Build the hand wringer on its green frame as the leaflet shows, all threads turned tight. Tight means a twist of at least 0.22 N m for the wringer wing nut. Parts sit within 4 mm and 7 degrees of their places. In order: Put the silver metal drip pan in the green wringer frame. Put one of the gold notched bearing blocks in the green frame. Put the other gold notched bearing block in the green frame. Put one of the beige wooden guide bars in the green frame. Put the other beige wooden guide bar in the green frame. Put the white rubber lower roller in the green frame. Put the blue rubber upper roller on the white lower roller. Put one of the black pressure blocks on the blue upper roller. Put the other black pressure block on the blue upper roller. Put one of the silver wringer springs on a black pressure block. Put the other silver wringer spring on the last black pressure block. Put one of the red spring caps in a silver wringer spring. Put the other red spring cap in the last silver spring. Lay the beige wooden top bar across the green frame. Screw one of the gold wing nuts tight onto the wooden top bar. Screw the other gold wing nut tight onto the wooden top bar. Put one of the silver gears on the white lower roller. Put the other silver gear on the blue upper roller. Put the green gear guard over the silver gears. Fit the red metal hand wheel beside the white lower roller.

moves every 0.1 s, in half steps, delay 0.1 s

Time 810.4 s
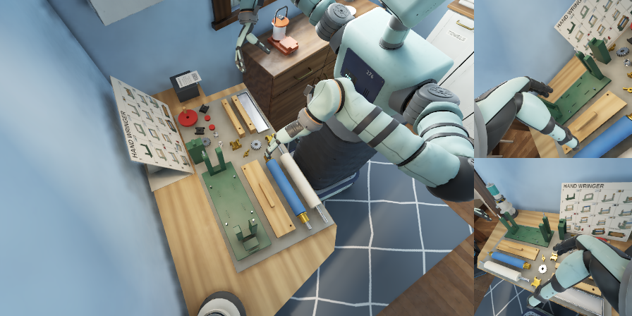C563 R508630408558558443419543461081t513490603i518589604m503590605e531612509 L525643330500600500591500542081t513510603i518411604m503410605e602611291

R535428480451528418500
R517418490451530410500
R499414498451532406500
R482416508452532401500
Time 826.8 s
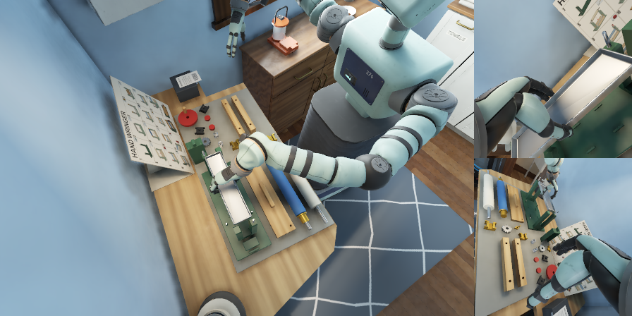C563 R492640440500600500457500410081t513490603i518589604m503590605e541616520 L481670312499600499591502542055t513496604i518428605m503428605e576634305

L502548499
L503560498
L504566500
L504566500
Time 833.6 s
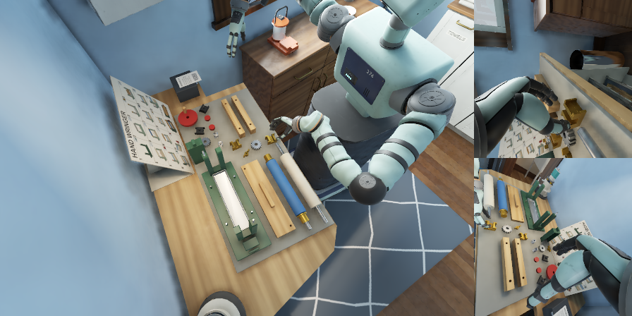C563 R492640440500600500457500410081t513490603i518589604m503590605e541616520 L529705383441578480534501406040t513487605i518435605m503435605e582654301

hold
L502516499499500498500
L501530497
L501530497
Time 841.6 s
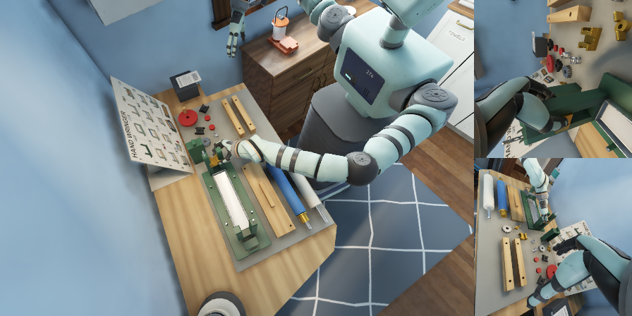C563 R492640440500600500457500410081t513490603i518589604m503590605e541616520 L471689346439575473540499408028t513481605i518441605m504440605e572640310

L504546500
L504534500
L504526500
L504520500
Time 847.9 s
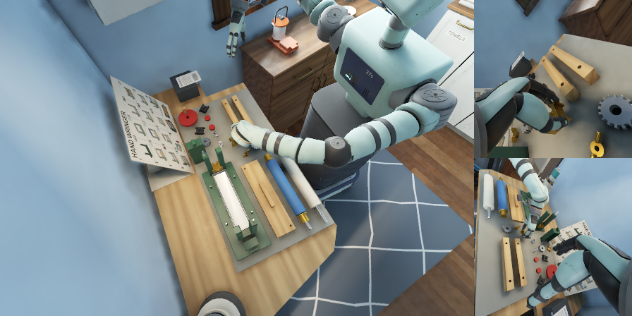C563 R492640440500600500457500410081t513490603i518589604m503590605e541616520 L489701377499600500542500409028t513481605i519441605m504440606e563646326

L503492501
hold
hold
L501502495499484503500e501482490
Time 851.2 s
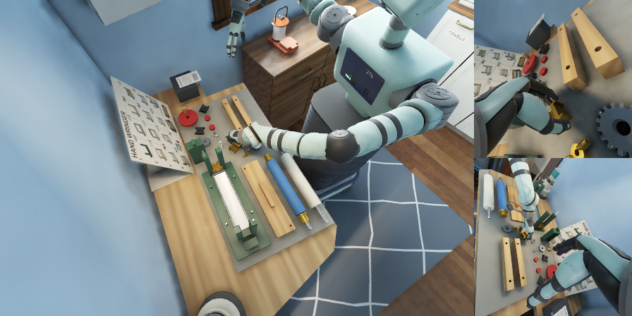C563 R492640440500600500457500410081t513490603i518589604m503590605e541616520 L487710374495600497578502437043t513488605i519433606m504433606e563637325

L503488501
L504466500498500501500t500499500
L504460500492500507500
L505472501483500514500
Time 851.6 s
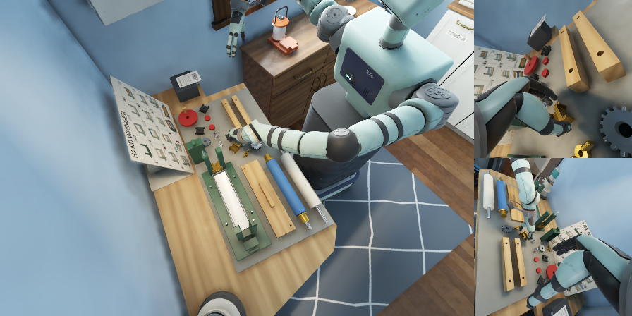C563 R492640440500600500457500410081t513490603i518589604m503590605e541616520 L487707374495600496578502437044t513489605i518433606m503433605e563634325

L507488505476500518500e495422547
L507500505472500520500e494428561
L509506504472500520500
L511510503473500522500
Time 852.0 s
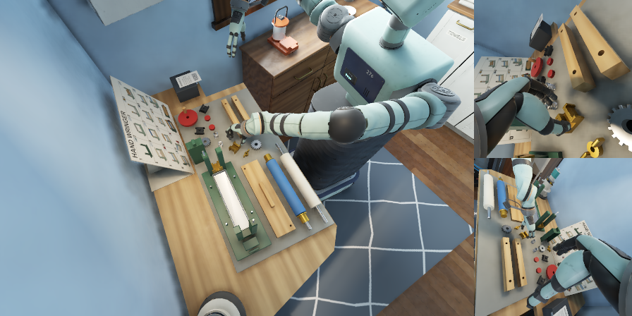C563 R492640440500600500457500410081t513490603i518589604m503590605e541616520 L487703374482596480577501436043t513488605i518433606m503433605e562620334

L508508502474500524500
L505508501473502522500
L505508501473502522500
L507508505473500522500
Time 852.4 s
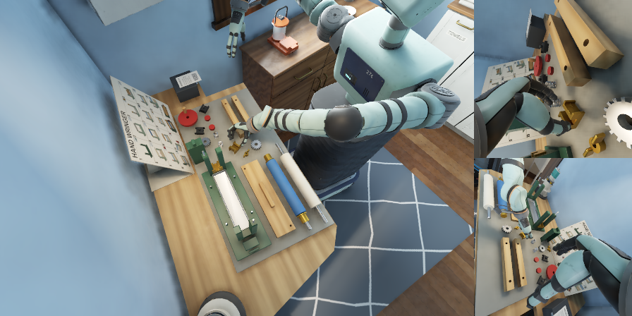C563 R492640440500600500457500410081t513490603i518589604m503590605e541616520 L487704374467586461577501436043t513488605i518433606m503433605e561622334

L505506504481500515500
L503504501492500507500
hold
hold
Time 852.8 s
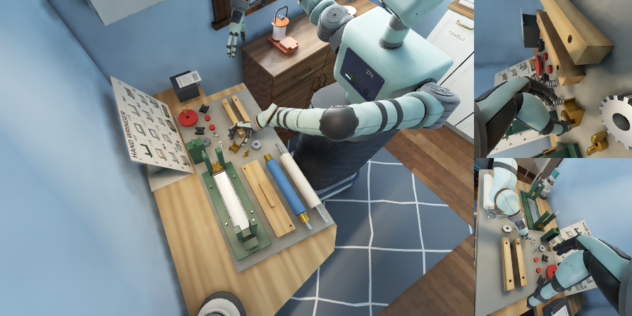C563 R492640440500600500457500410081t513490603i518589604m503590605e541616520 L488705375458576450576500435043t513488605i518433606m503433605e560625337

hold
hold
L503516501498496501500e496502514
L503532501498494501500e494514517
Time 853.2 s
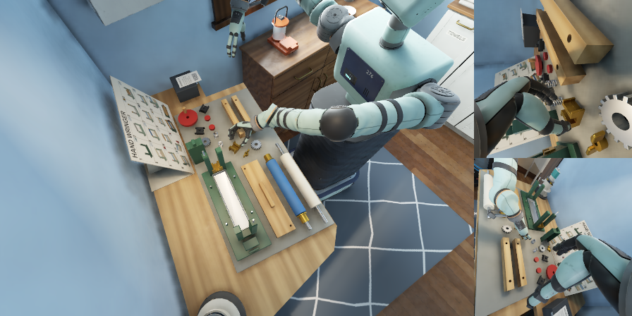C563 R492640440500600500457500410081t513490603i518589604m503590605e541616520 L488705375458576450577500436043t513488605i518433606m503433605e560626337

L503532501
L502524499
L502514499
hold
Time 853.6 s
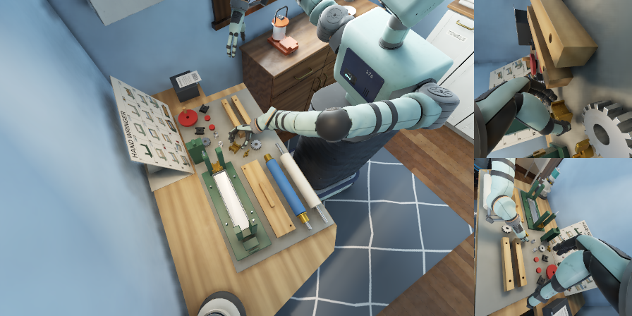C563 R492640440500600500457500410081t513490603i518589604m503590605e541616520 L488711375459575449578500438043t513488605i518433606m503433605e559630339

hold
Lt500497500i500503500m500503500
Lt500495500i500505500m500505500
Li500505500
Lt499495500i500506500m500505500
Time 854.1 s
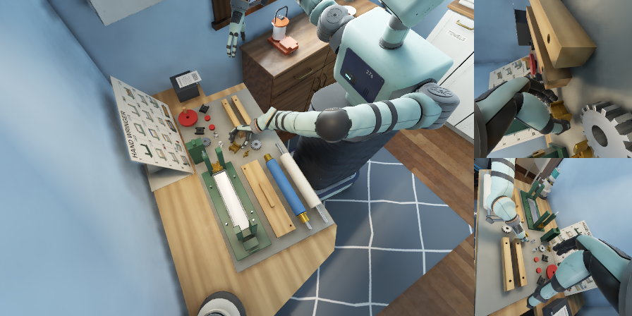C563 R492640440500600500457500410081t513490603i518589604m503590605e541616520 L487711375459575449578500438037t513486605i518436606m503436605e559631339

Lt499495500i500506500m500505500
Lt500495500i500506500m500505500
Lt500498500i500502500m501500500
Lt501488497i500508498m500503499
Lt502478494i500514496m500506498
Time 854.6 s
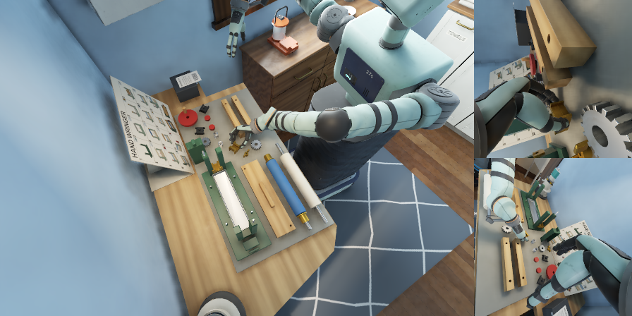C563 R492640440500600500457500410081t513490603i518589604m503590605e541616520 L487711375459575449578500438031t513483605i518440606m504440606e559631339

Lt503471490i499518494m500509497
L504500500t502473491
L504494500t502472490i499519494m500510497
L502484499
L502472499
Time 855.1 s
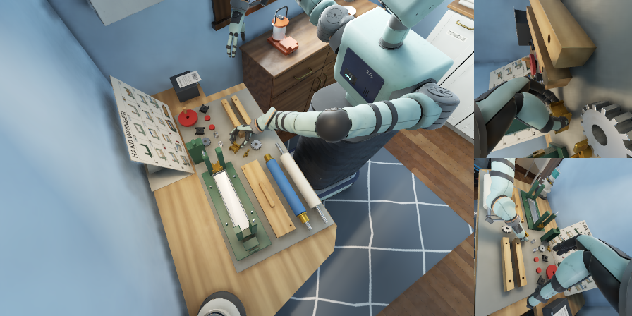C563 R492640440500600500457500410081t513490603i518589604m503590605e541616520 L488711375459575449578500438028t513481605i517441606m503440605e559630339

L503462498500498500500
L503458498
L503462501
L503476501e504470507
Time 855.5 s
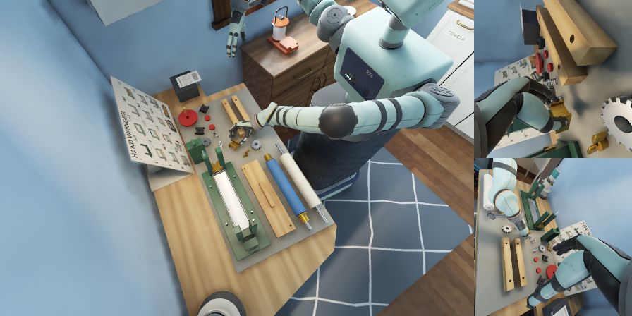C563 R492640440500600500457500410081t513490603i518589604m503590605e541616520 L488703375459575448578500438028t513481605i518441606m503440605e560624338

hold
hold
hold
hold
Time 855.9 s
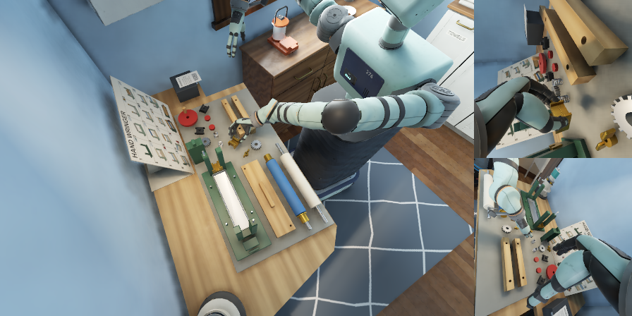C563 R492640440500600500457500410081t513490603i518589604m503590605e541616520 L488700375459575448579500438028t513481605i518441606m503440605e560621339

hold
L504466486498502501500
L506432474498504501500
L509412467500506500500e533422474
L509404463500506500500e541416472
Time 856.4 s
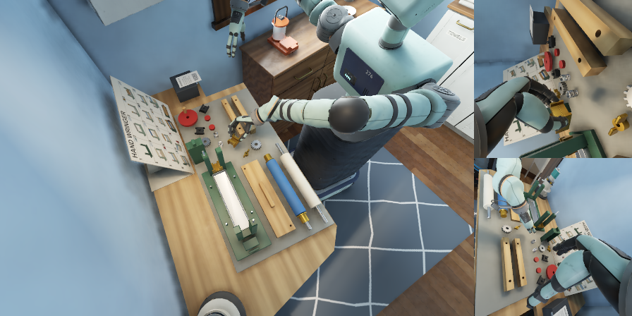C563 R492640440500600500457500410081t513490603i518589604m503590605e541616520 L488690372458575449577500436028t513481605i518441606m503440605e563615335

L508402461500504500500e544420477
L508402458500504500500e549422481
L509406451498506501500e555430475
L510412441498508501500e559438471
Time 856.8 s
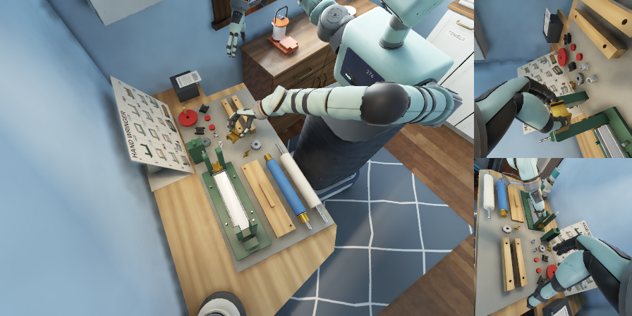C563 R492640440500600500457500410081t513490603i518589604m503590605e541616520 L489669363456575451574500433028t513481605i518441606m503440605e572599329

L512424429501510502500e561448465
L515436418501512502500
L516452408498514501500e558474456
L517466401498514501500e553500440
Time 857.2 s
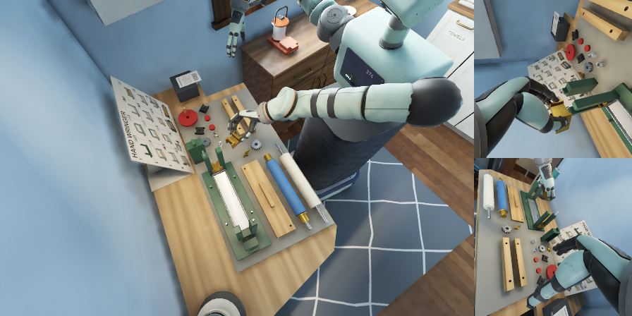C563 R492640440500600500457500410081t513490603i518589604m503590605e541616520 L492652347451574455568501427028t513481605i518441606m503440605e585588321

L517482396498514501500e550520430
L517496393498514501500m501511496e546542423
L517500396497514502500
L518504395497516502500
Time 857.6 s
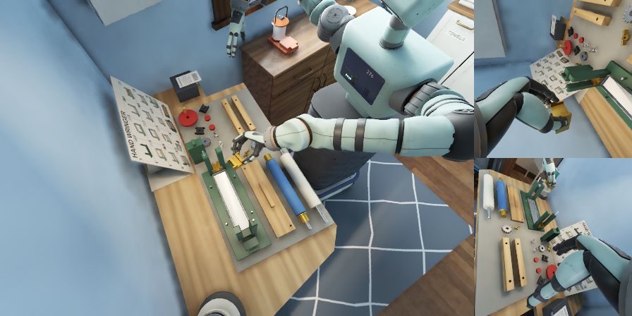C563 R492640440500600500457500410081t513490603i518589604m503590605e541616520 L494649324446574460560501420028t513481605i518441606m503440605e597592305

L519504392498518501500
L519504392498516501500
L517508396499516503500
L515518402499516503500
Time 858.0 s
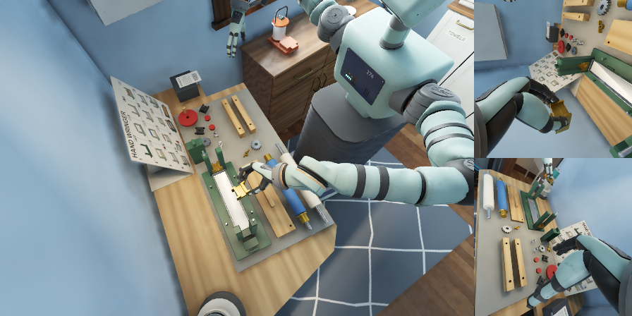C563 R492640440500600500457500410081t513490603i518589604m503590605e541616520 L498649300441573466550500413028t513481605i518441606m504440605e606611290

L512540412497514502500
L510560430497510502500e495568487
L508566461e494566490
L505562488
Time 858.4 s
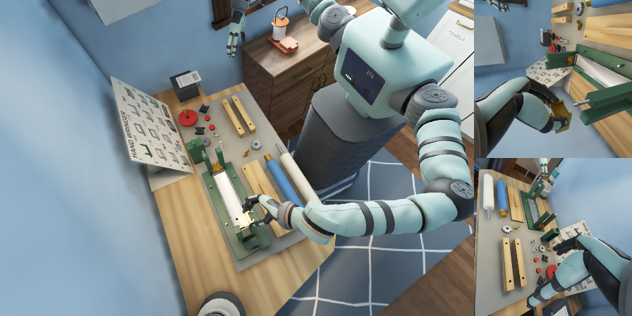C563 R492640440500600500457500410081t513490603i518589604m503590605e541616520 L500659282437572472541500409028t513481605i518441606m504441605e608626285

L503536501
L503512505
hold
hold
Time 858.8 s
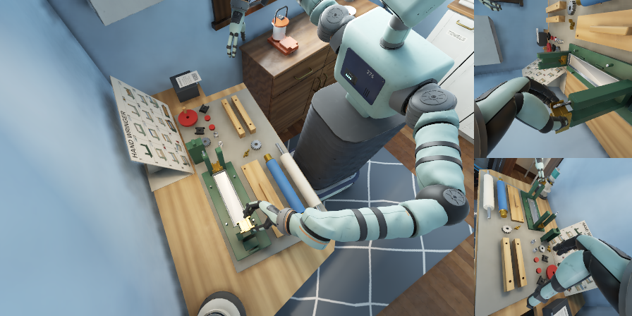C563 R492640440500600500457500410081t513490603i518589604m503590605e541616520 L501666282437572471541500409028t513481605i518441606m504440605e608632284

hold
hold
L501500502
L499500503
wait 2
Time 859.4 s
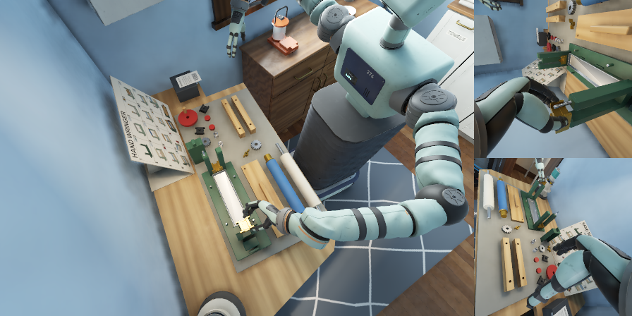C563 R492640440500600500457500410081t513490603i518589604m503590605e541616520 L500666282437572471541500409028t513481605i518441606m504440605e607632284

hold
L504504502501502502500
L505508501502500503500
L505512501502500503500
L504512502
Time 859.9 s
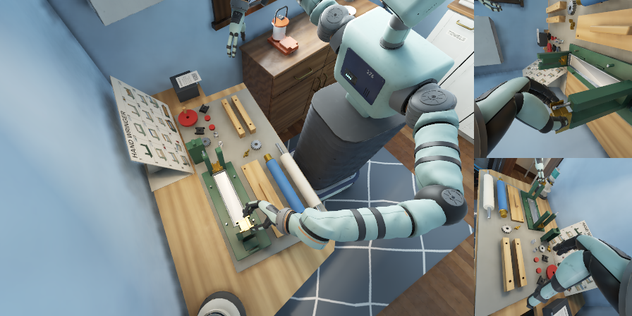C563 R492640440500600500457500410081t513490603i518589604m503590605e541616520 L500667282436571472541501409028t513481605i518441606m504440605e608633284

L501512502
L503514501
L503512501
L503510501
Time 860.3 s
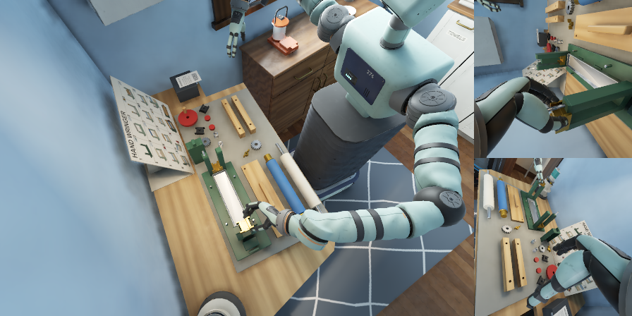C563 R492640440500600500457500410081t513490603i518589604m503590605e541616520 L500670282435571472541501409028t513481605i518441606m504441605e608635284

L503508501
hold
hold
hold
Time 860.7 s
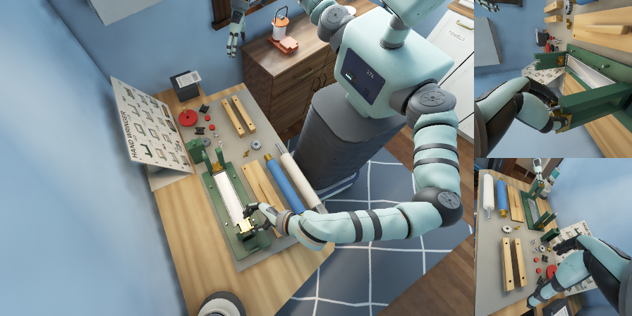C563 R492640440500600500457500410081t513490603i518589604m503590605e541616520 L500671282435571472541501409028t513481605i518441606m504440605e608635284

L503524501
L503548501
L503556501
L503556501
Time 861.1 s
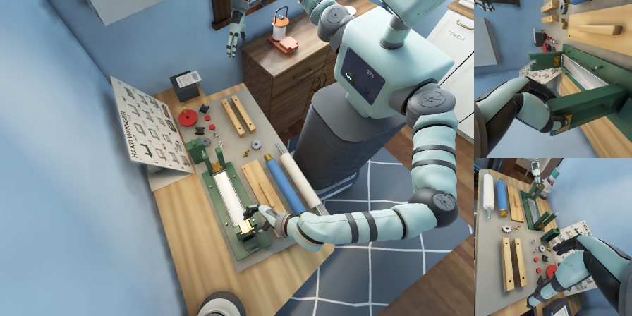C563 R492640440500600500457500410081t513490603i518589604m503590605e541616520 L500678282435571472541501409028t513481605i518441606m504440605e608638284

L503556501e492520502
L504556502e490520503
L502556503
L501552502
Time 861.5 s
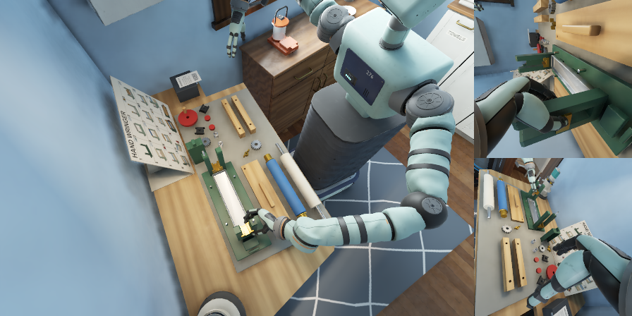C563 R492640440500600500457500410081t513490603i518589604m503590605e541616520 L500690282435571472541501409028t513481605i518441606m504441605e607645284

L503546501e492534507
L503536501
L503528501
L503520501
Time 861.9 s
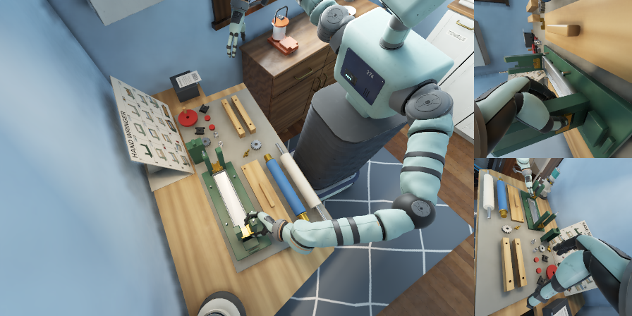C563 R492640440500600500457500410081t513490603i518589604m503590605e541616520 L500700282435571472541501409028t513481605i518441606m504441605e606652285

L502510503
hold
L503504501
Lt504472491
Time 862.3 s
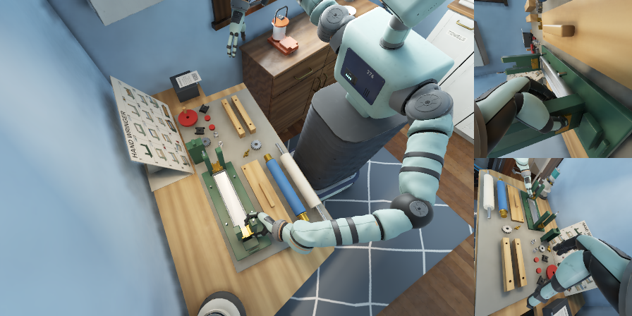C563 R492640440500600500457500410081t513490603i518589604m503590605e541616520 L500702282435571472541501409028t513481605i518441606m503441605e606654286

R502508499t500502501i500498501m500497500 Lt503479494i499515496m500508497
R497532486495510496500t500508501i500492501m500492500 Lt501493499i500505499m500503499
R490558471491520492500t500511501i500488501m500488500 Lt500501500i500499500m500499500
R486576464489526488500t500512500i500488500m500488500 L500504500t500501500i500499500m500499500
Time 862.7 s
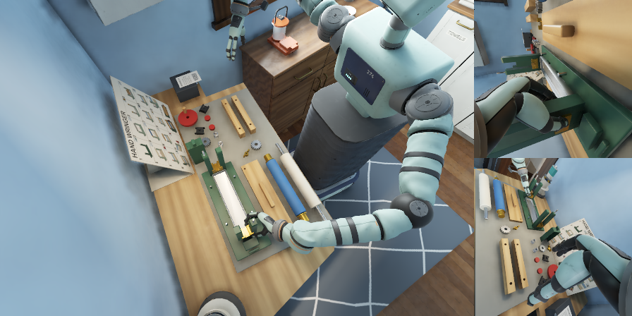C563 R491645438502600498452499412078t513494604i518584606m503585605e540617520 L500702283435571472541501409029t512482605i518441606m503440605e606654286

R484584461486528487500t500512500i500489500m500488500 Lt500501500i500498500m500498500
R486586460486530487500t500512500i500489500m500488500 Lt500501500i500498500m500497500
R486586460487530489500t500513500i500488500m500488500 Lt500505500i500494500m500494500
R488586459487530489500t500506500i500498500m500499500 Lt501506500
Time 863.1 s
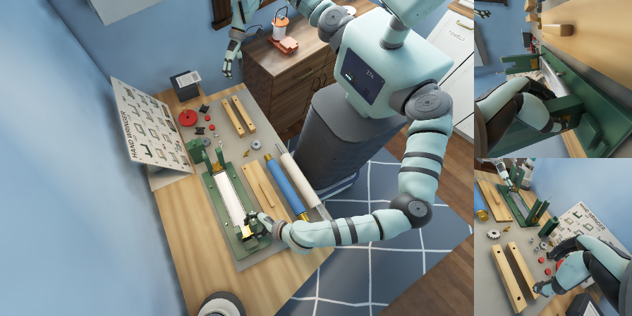C563 R488663428511599487434497425049t513508605i518570606m503570605e535623517 L500702282435571472541501409034t512484605i518439606m503438605e606654286

R488586459486530487500t501519497i500490499m500495499 L503500501t501503500m500498500
R486588460486530487500t500502500i500497500m500496500 Li500499500
R486588460487530489500t500507499i500493499m500495499 L505498501t500499500
R487588461487530489500t501519494i500484496m500489498 L517484506
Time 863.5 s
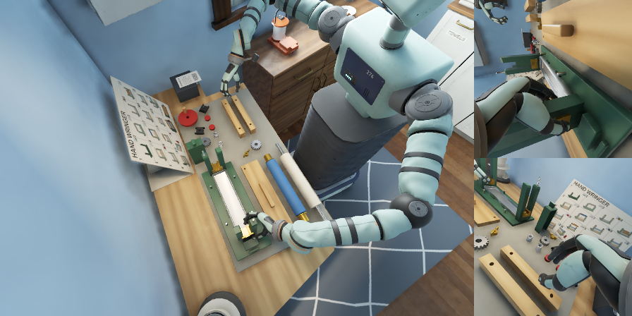C563 R484682419517595474418498442030t513520604i518562605m503564605e527632512 L500702282435571472541501409042t513488605i518434606m503434605e606654286

R489586465488526491500t500497500i500501500m500499500 L530468513
R493576476490518494500t500493501 L537462516
R498560488495512499500t499486503 L539462517502500499500
R500536496 L541460516505496497500
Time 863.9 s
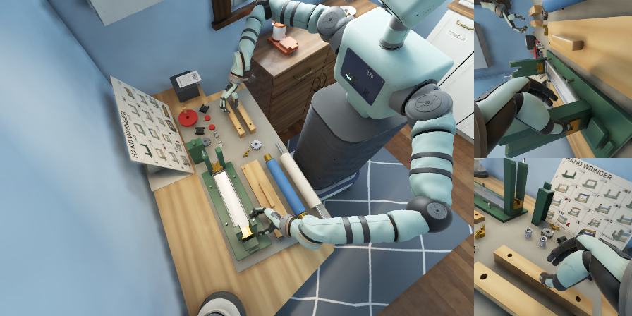C563 R482699412518592464410501456028t513520604i518560605m503561605e523645506 L507695285435571472541501409041t513488605i518434606m503435605e612649283

R502514499500502500500 L541456516508492493500
L543450515512484489500
L547446514517478486500e535426496
L550444515520476482500
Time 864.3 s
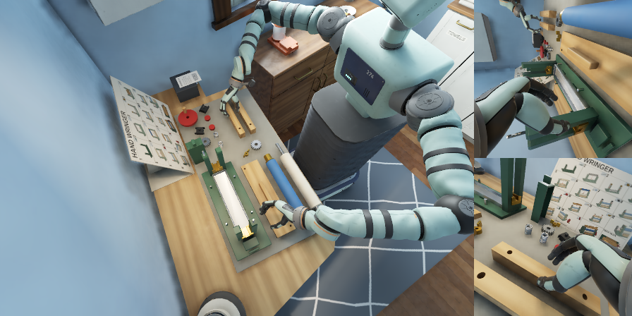C563 R482702411518591464409501458034t513516604i518562605m503562605e522648505 L516684288443577471550505413041t513488605i518434606m503435605e621638280

L549444513520474482500
L548444512520474482500
L551444512520474482500
L549444513520474482500
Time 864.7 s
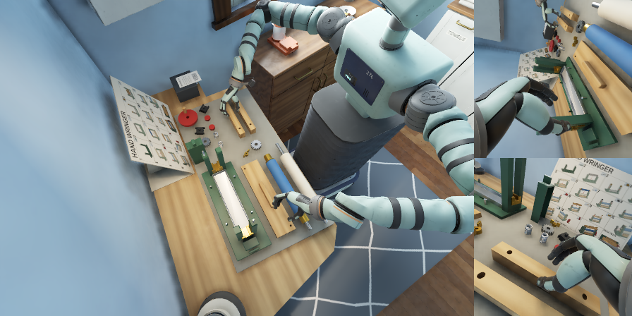C563 R482702411518591464409501458034t513516604i518562605m503562605e522648505 L527672291459587474567509426041t513488605i518434606m503435605e630624281

L549446513520474482500
L548446512520474482500
L548444512520476482500
L548444512520476482500
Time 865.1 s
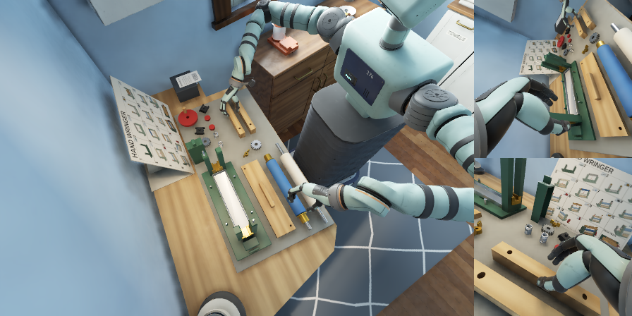C563 R482702411517591464409501458034t513516604i518562605m503562605e522648505 L538660294475595480581509443041t513488605i518434606m503435605e639617283

L551446512520474482500
L551446512520474482500
L548446512520474482500
L545450511518476483500
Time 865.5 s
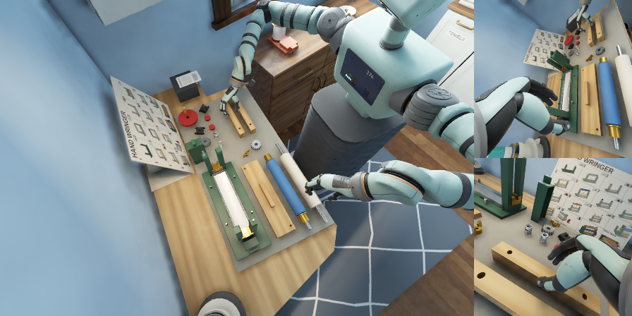C563 R482702411517591464409501458034t513516604i518562605m503562605e522648505 L550648297491599492592505461041t513488605i518434606m503435605e646614285

L542456508514480485500
L525474507508488491500
L508492502
hold
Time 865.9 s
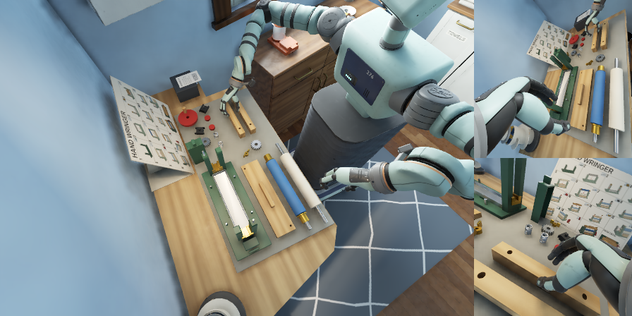C563 R482702411517591464409501458034t513516604i518562605m503562605e522648505 L557640299499600500596500473041t513488605i518434606m503435605e650613286

hold
R501516502
R501530502
R501532502
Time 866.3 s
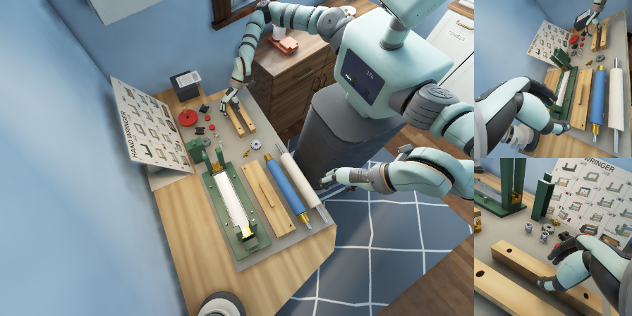C563 R482704411518592464409501458034t513516604i518562605m503562605e522649505 L556640299500600500596500473041t513488605i518434606m503435605e650613286

R501526502
R501514502
hold
hold
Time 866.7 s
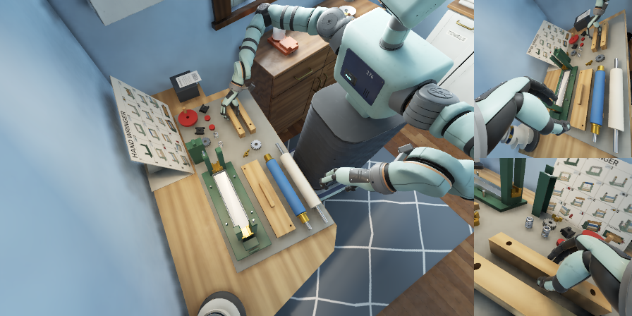C563 R482708411517592464409501458034t513516604i518562605m503562605e522652505 L556640299500600500596500473041t513488605i518434606m503435605e650613286

Rt500503500i500498500m500498500
Rt500505500i500496500m500496500
Rt500505500i500496500m500496500
Rt500505500i500496500m500496500
Rt500504500i500496500m500496500
Rt500504500i500496500m500496500
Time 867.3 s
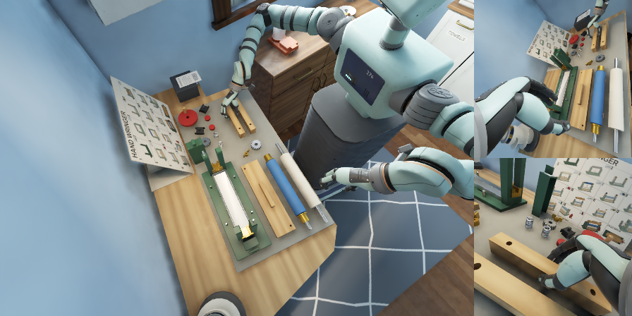C563 R482708411517592464409501458024t513521604i518558605m503558605e522652505 L556640299500600500596500473041t513488605i518434606m503435605e650613286

Rt500504499i500497499m500499499
Rt501516495i500491497m500496498
Rt503526490i499484494m500492497
Rt503528489i499482494m500491497
R503500501i499482494m500490497
